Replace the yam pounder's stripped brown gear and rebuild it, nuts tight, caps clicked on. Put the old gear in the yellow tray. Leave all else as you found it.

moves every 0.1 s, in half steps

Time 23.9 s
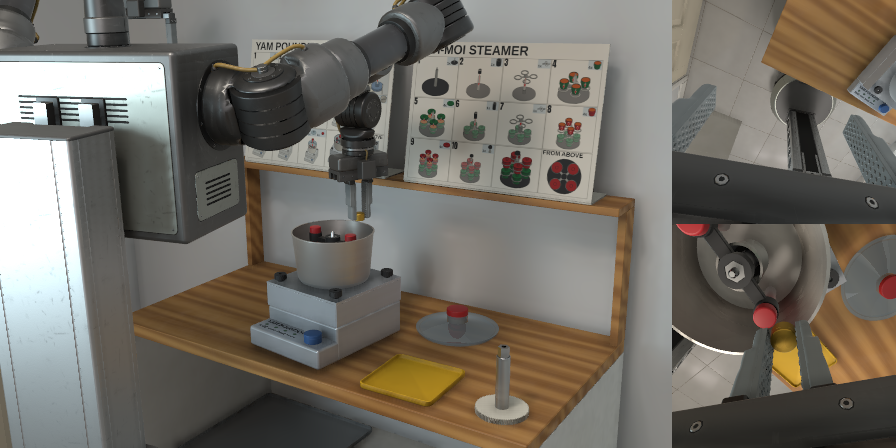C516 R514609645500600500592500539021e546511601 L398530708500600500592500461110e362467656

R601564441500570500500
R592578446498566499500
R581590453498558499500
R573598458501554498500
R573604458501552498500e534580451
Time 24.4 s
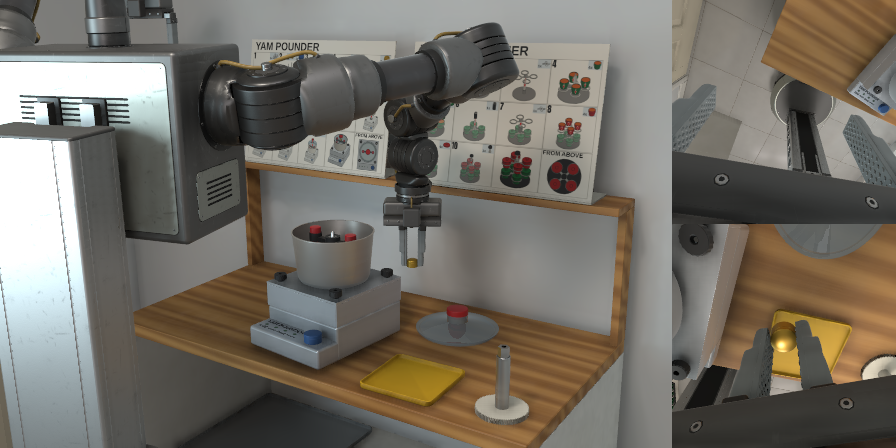C516 R538631631500600499598500480021e561528586 L398530708500600500592500461110e362467656

R573604458501552498500
R575604457500552500500
R573602458502550501500e515580457
R559600465503542499500e507578462
R545594473501532498500
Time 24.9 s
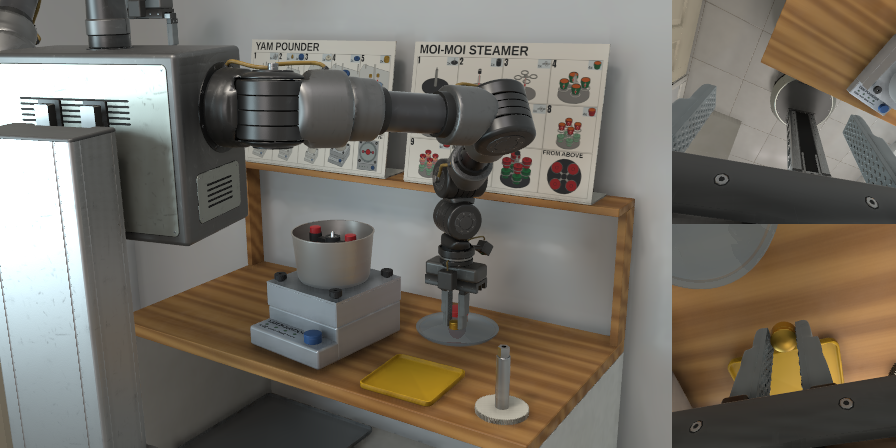C516 R557660620499600499579500438021e566550575 L398530708500600500592500461110e363467656

R527574487501518498500
R507554499
R499534504
R497520501
R499508502
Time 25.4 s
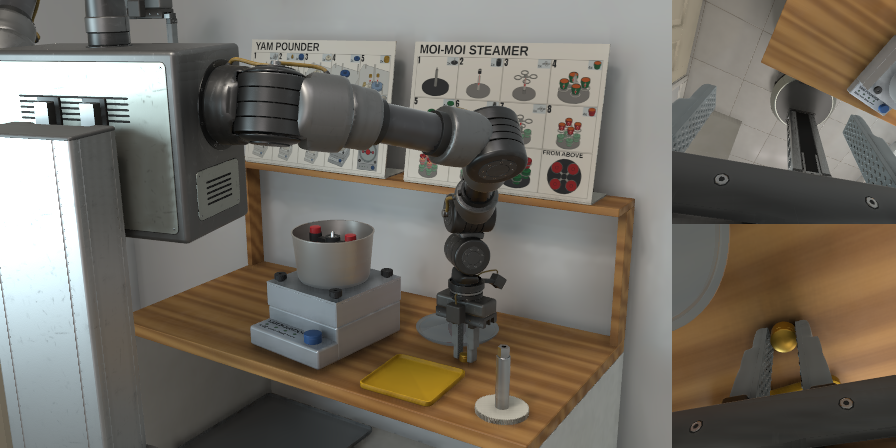C516 R561673618500600499573500432021e563559576 L398530708500600500592500461110e362467656

hold
R500502500500502500500
hold
R500502500500500500500
R500500500
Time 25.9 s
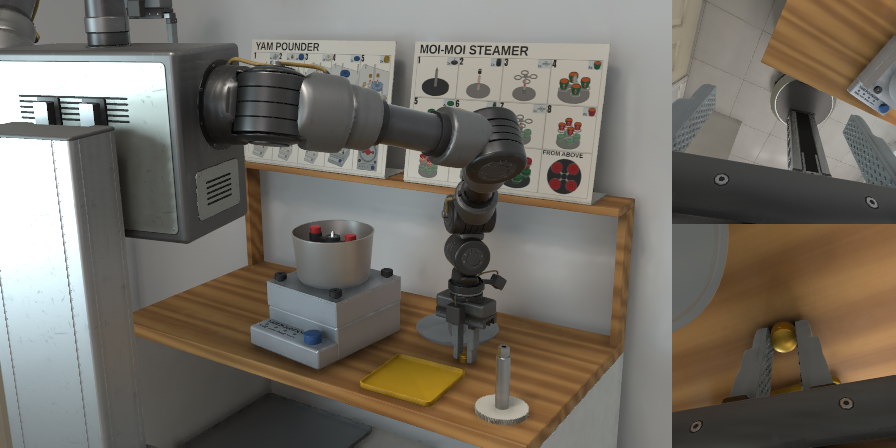C516 R561673618500600500573500432021e563559576 L398530708500600500592500461110e362467656

hold
hold
hold
R500500500500500500522
hold
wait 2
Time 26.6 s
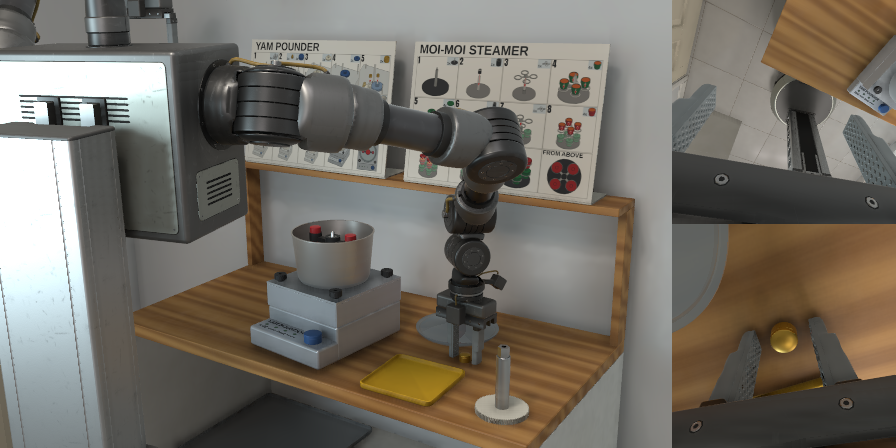C516 R561674618500600500573500432043e563559576 L398530708500600500592500461110e362467656

hold
hold
R499488502
R499472502500500500532
R497450501
R495432502500496500500
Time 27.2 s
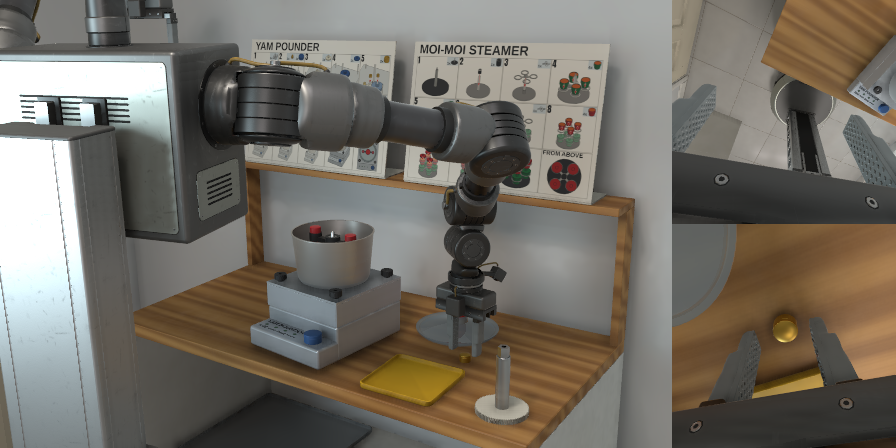C516 R561668619500600500573500432050e565556574 L398530708500600500592500461110e362467656

R478414511500484500500
R459400522500472500500
R442394533500460500500
R433396538497454501500e491432533
R430398541497452501500
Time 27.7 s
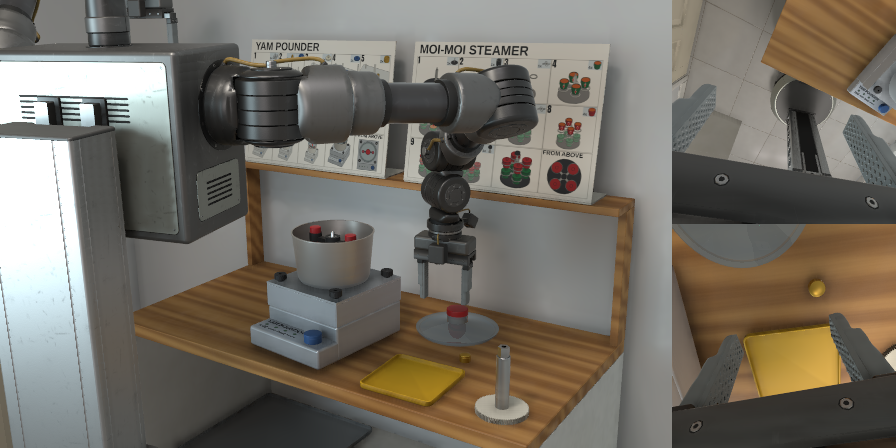C516 R551644624500600501587500451075e566540576 L398530708500600500592500461110e362467656

R430398541498450499500
R427402542500448500500
R423408542499446502500
R412420549497438501500
R403440554498432499500e443450578
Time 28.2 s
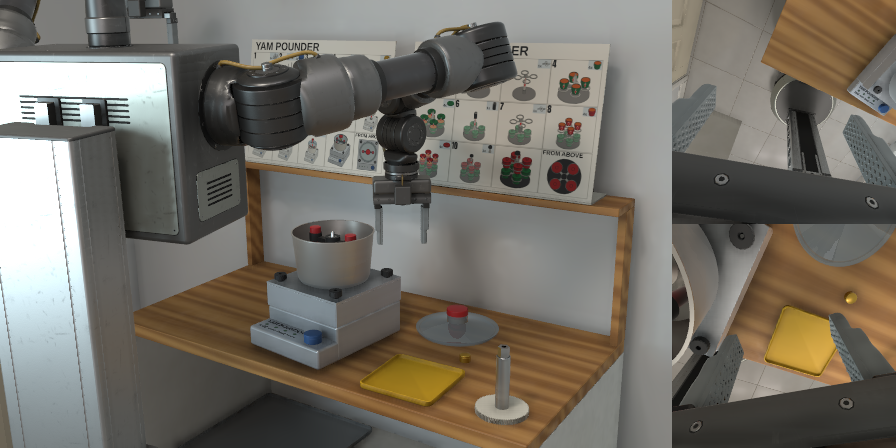C516 R529616636500600500600500505075e558524589 L398530708500600500592500461110e362467656

R396464562500428500500e434462584
R391484562499426502500
R400496557499430502500
R414500550500438500500
R442502533500458500500
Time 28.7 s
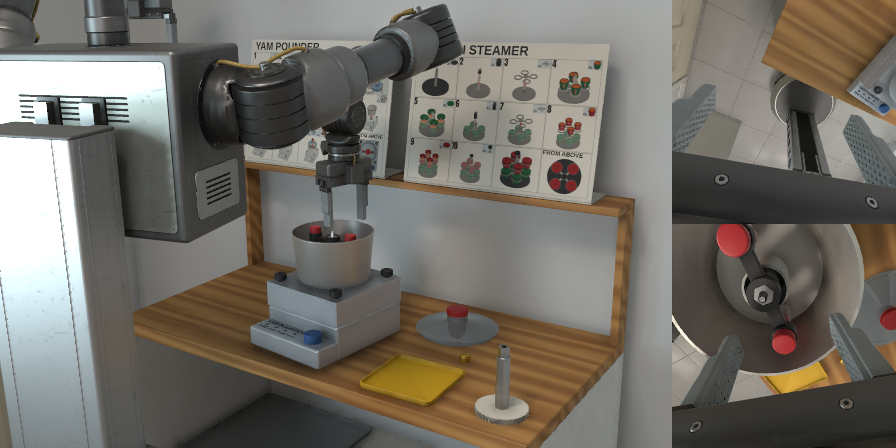C516 R503611651500600500579500561075e539518611 L398530708500600500592500461110e362467656

R465504518500476500500
R484504507502490501500
hold
hold
R502500501500500500500
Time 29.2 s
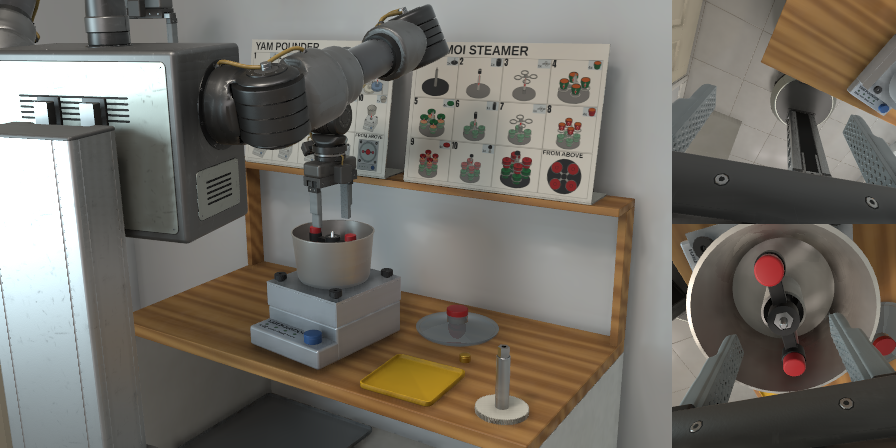C516 R497612654500600500568500573075e535519614 L398530708500600500592500461110e362467656

hold
hold
R498512499
R501526498
R501544498
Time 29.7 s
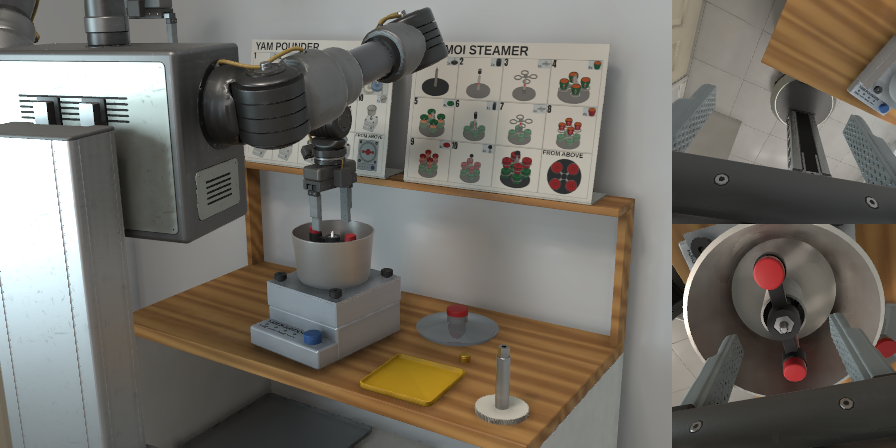C516 R497615655500600500568500573075e535520615 L398530708500600500592500461110e362467656

R500560500
R500568500
R500562500
R499546502
R500530500500500500460
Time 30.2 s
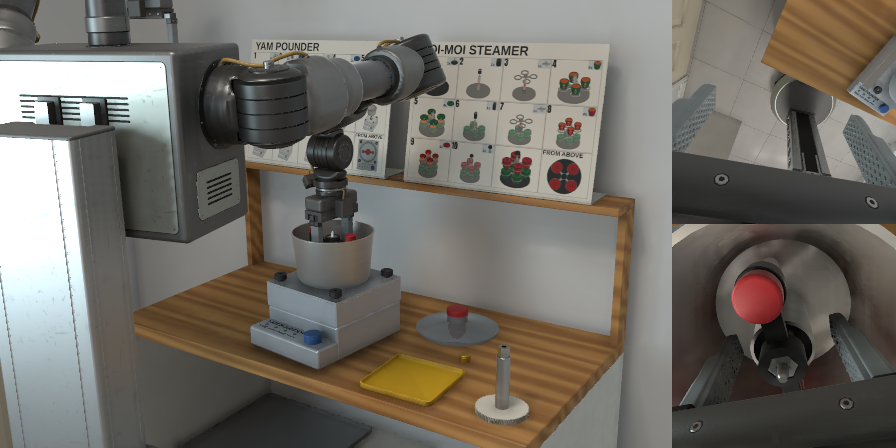C516 R497630655500600500568500573075e534532617 L398530708500600500592500461110e362467656

R501514498500500500460
R499504497500500500460
R498500499500500500460
R500500500500500500490
R500500500500500500490
R500500500500500500490
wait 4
R500492500
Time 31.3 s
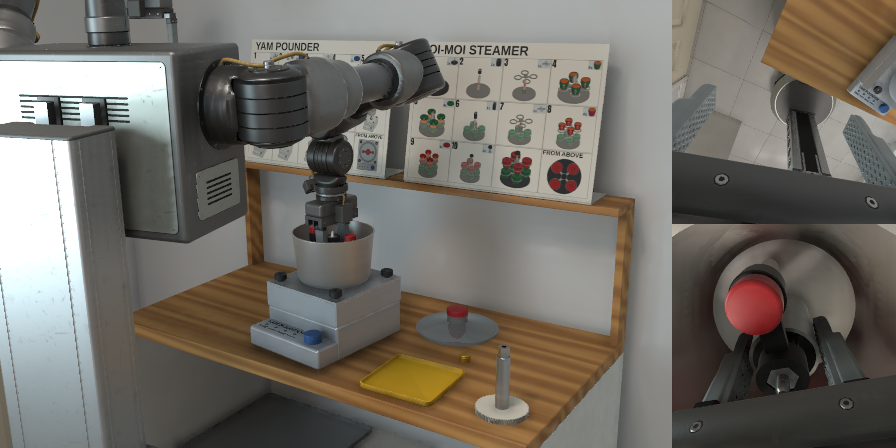C516 R497632655500600500568500573050e534533617 L398530708500600500592500461110e362467656

R500482500e503480497
R500464500e504468495
R500450500e505462493
R500440500
R498440499
